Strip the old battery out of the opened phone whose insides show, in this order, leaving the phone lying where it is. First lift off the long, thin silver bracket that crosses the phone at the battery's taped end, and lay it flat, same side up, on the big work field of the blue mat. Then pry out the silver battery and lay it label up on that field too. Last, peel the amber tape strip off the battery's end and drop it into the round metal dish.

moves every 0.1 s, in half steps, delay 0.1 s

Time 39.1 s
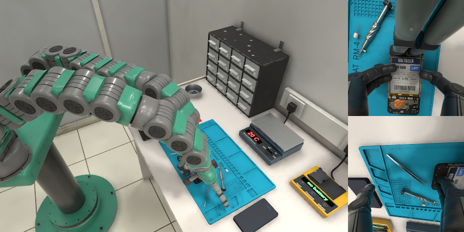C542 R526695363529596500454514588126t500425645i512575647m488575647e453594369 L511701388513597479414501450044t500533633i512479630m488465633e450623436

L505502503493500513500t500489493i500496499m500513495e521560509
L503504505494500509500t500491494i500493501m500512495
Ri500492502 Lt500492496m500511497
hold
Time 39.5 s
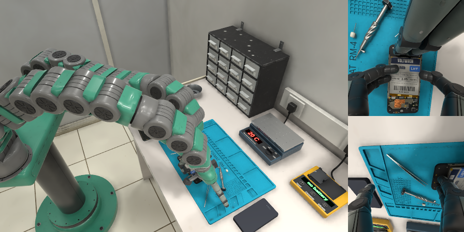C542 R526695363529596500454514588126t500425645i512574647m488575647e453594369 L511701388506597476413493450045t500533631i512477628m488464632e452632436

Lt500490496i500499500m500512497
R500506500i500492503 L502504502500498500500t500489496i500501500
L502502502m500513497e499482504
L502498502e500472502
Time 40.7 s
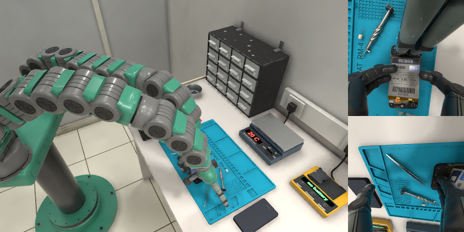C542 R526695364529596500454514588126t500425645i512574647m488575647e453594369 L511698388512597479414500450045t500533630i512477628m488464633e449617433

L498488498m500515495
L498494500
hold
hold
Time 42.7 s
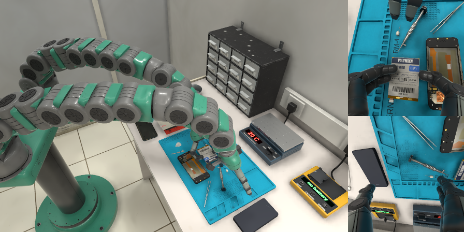C542 R545683368529596498458515590126t500425645i512573647m488575647e463605377 L526701404530589464413510452045t500532630i512477628m488464633e451613451

hold
hold
hold
L500502500t500495498m500508497
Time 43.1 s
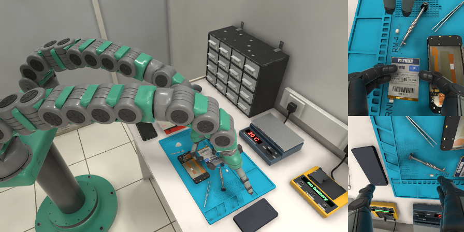C542 R546683369530595498458515590126t500425645i512573647m488575647e463604377 L526702404530589464413510452045t500532630i512477628m488464633e452614451

Lt500500499m500501500
Lt500501501i500499500m500499502
Lt500502503i500498500m500498503
Lt500503505i500497500m500497504
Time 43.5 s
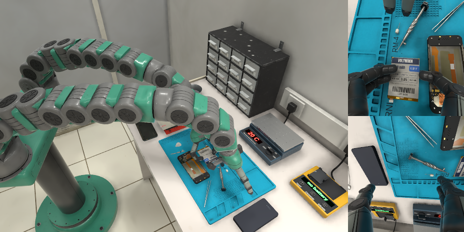C542 R546683369530595498458515590126t500425645i512573647m488575647e463604377 L526702404530589464413510452046t500533630i512476628m488463633e452614451

Li500496500m500496504
Lt500504504m500497503
Lt500504503m500500501
Lt500504502
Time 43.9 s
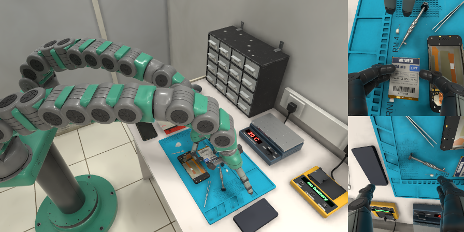C542 R546683369530595498458515590126t500425645i512573647m488575647e463604377 L526701404530589464413510452051t500534635i512472628m488460637e452614451

Lt500503500i500499500
Lt500502498
Lt500502497m500500499
Lt500502498
Lt500502499
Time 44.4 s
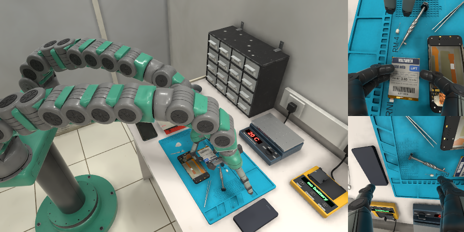C542 R546683369530595498458515590126t500425645i512573647m488575647e463604377 L526702404530589465413510452052t500535632i512472628m488460637e452614451

Lt500502500
L498502500
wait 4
Lm500501501
hold
hold
hold
Lm500501500
hold
Lt500501500
hold
hold
Lm500502500
Lt500500501
hold
hold
hold
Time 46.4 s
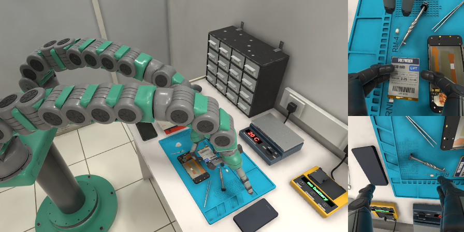C542 R546683369530595498458515590126t500425645i512573647m488575647e463604377 L526702404530589465413510452053t500536632i512472628m488460637e451614451

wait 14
Lt500501500
hold
Lm500502501
hold
L500500500
L500498498
L500492498t500500502m500501500
L500486500t500500503
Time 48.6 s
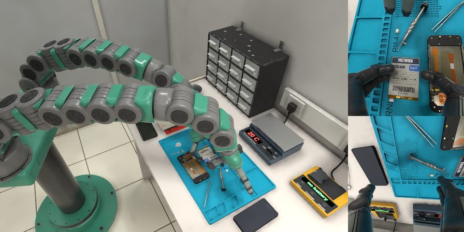C542 R546683369530595498458515590126t500425645i512573647m488575647e463604377 L526701404530589465413510452053t500537632i512472628m488461638e451613450

L496480507503504503500i500498502m500500499
L492474517513512507500i500493507m500501499
L489466528520518513500i500493507
L488462534523522516500t500501501i500495506
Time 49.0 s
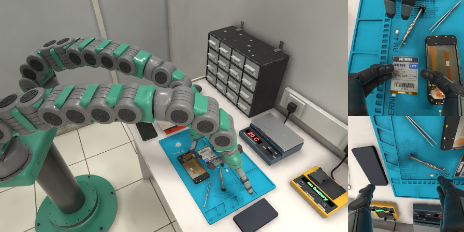C542 R546683369530595498458515590126t500425645i512573647m488575647e463604377 L525698405527590467411510456054t500537635i512469631m488462637e451611451

L488464536525522516500t500501500m500501500
L489468530522520513500i500499501
L490478524516514510500e513532489
Le506522491
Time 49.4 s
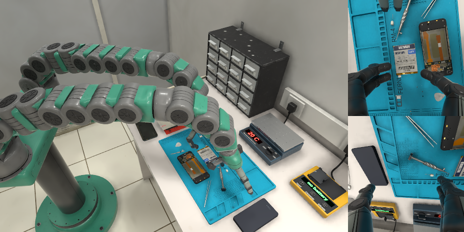C542 R546683369530595498458515590126t500425645i512573647m488575647e463604377 L522690413513597480404507472057t500537636i512464637m488463637e455614450

L497500503503502503500
L502502502
hold
Lt500502502i500498502m500499502
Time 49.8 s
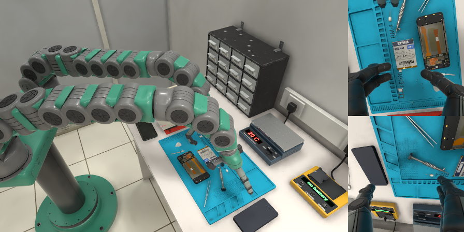C542 R546683369530595498458515590126t500425645i512573647m488575647e463604378 L521689414511598482404506474057t500538635i512464637m488463637e455616450

Lt500511507i500491506m500491506
Lt500524511i500476510m500477510
Lt500531509i500470509m500470509
Lt500527503i500473504m500473504
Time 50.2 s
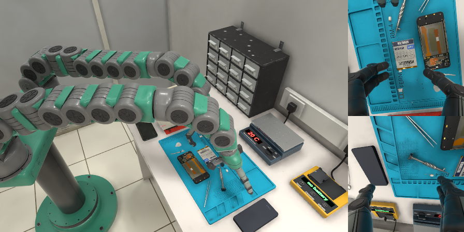C542 R546683369530595498458515590126t500425645i512573647m488575647e463604377 L521689414511598482404506474089t500554645i512448645m488448645e455616450

hold
Li500493499m500493499
hold
hold
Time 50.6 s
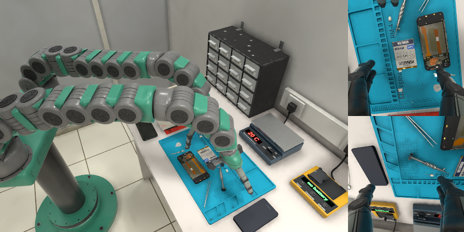C542 R546683369530595498458515590126t500425645i512573647m488575647e463604377 L521689414511598482404506474126t500575645i512426646m488427647e455616450

R497500503 L500502500t500490500i500506500m500506500
R494502507 Lt500487500i500512500m500512500
R493502511 L500504500t500488500i500512500m500512500
R493502511 L500504500t500492500i500511500m500511500
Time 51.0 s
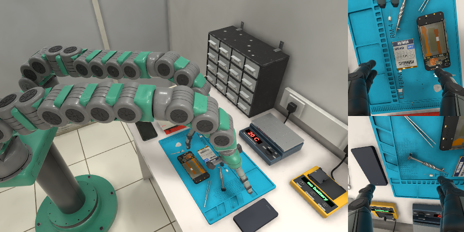C542 R545683370530595498458515590126t500425645i512573647m488575647e463603378 L521690414511598482404506474113t500565646i512435647m488435647e455616450

R493502513 L500504500t500494500i500512500m500511500
R491504514 L500504500t500494500i500512500m500511500
R490506516 L500504500t500495500i500512500m500511500
R490506518 L500504500t500494500i500512500m500511500
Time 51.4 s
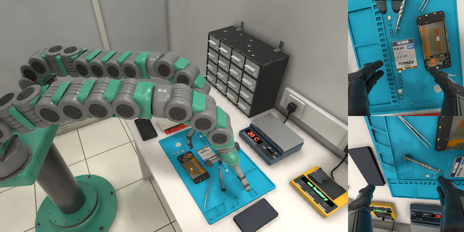C542 R544684372530595498458515590126t500425645i512573647m488575647e462601380 L521691414511598482404506474092t500557646i512448647m488448647e455617450

R489506520 L500504500t500493500i500512500m500512500
R487504522 L500504500t500492500i500512500m500512500
R487502522 L500504500t500491500i500512500m500512500
R487502522 L500504500t500491500i500512500m500512500
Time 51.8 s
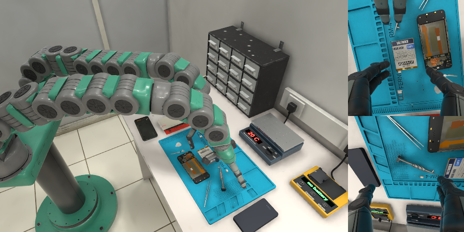C542 R541685376530595498458515590126t500425645i512573647m488575647e460598382 L521691414511598482404506474071t500549646i512462647m488461647e455617450

R486506524 L500506500t500491500i500512500m500512500
R486506524 L502506500t500491500i500505500m500507500
R489504522 L502504500t500489500i500505500m500506500
R489504520 L500504500t500488500i500503500m500504500
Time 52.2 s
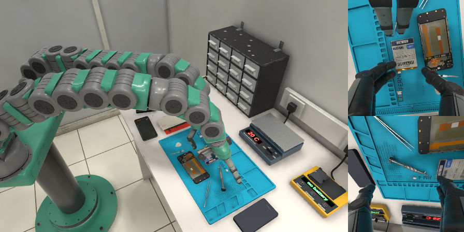C542 R539686381530595498458515590126t500425645i512573647m488575647e459596385 L521693414511598482404506474049t500538646i512473647m488472647e455618450

R489506520 L500504500i500501500m500501500
R487506520 L500504500t500493498i500508498m500508498
R488506518 L500504500t500497500i500501500m500501500
R490504516500498500500 L500504500t500495499i500503499m500503499
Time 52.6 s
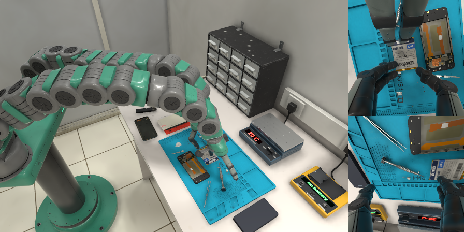C542 R536687385530595498458515590126t500425645i512573647m488575647e457595387 L521693414511598482404506474033t500527645i512477646m488477646e455618450

R495504513 L500504500t500489497i500506498m500506498
R495504511 L500504500t500499500i500500501m500499500
R496508507 Li500497501m500497501
R499510504 L500502500
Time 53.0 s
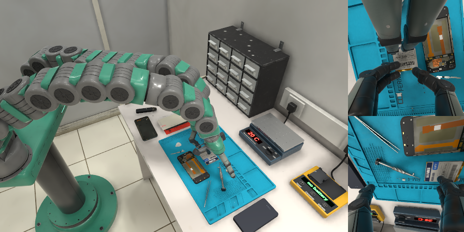C542 R535688388530595498458515589126t500425645i512573647m488575647e457595389 L521694414511598482404506474024t500521644i512480646m488480645e455618450

R500512502 L500502500
R500510502 L500504500
R500506500
hold
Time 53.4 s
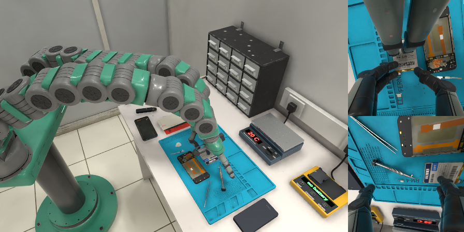C542 R535690388530595498458515589126t500425645i512573647m488575647e457596389 L521695414511598482404506474031t500525645i512476647m488476647e455618450

hold
hold
R498516500 L500512500
R498528500500502500500 L502522500
R498532500 L502524500
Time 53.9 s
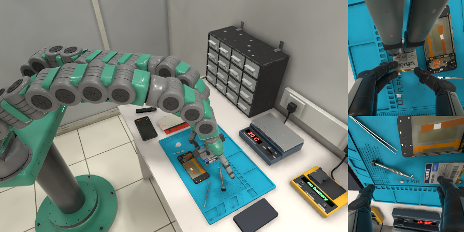C542 R535691388530595498458515589126t500425645i512573647m488575647e457596389 L521695414511598482404506474032t500525645i512476647m488476647e455619450

R498524500 L502518500500502500500
R500514500
R500510500
L498508500
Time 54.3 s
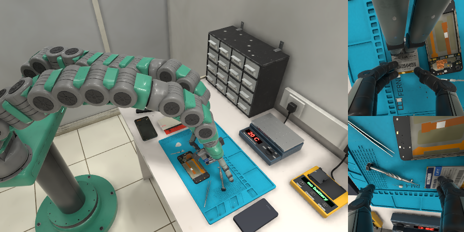C542 R535696388530595498459515590126t500425645i512574647m488575647e458599388 L522698414511598482403506475032t500525645i512476647m488477646e456622450

hold
Lt500498500i500503500m500502500
L500508498t500496500i500505500m500504500
hold
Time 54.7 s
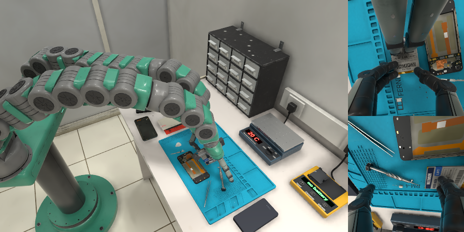C542 R535696388530596499458514590126t500425645i512574647m488575647e458599388 L521698414511598482403506475031t500525645i512477647m488477646e456622450

Lt500496500i500505500m500504500
Lt500496500i500505500m500504500
Li500505500m500504500
Lt500496500i500505500m500504500
